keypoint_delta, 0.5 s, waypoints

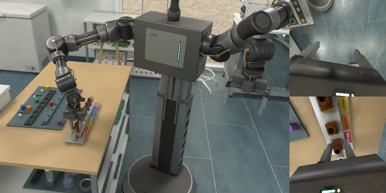R -333 929 1162, 0 100 0, 100 0 -9, 37. L 368 509 790, 0 100 0, 89 0 -46, 110. Base. Camera 990, 2 52 85, 100 -4 0

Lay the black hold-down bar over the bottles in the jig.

R486453513500500499500501500 L500500500 B500500500
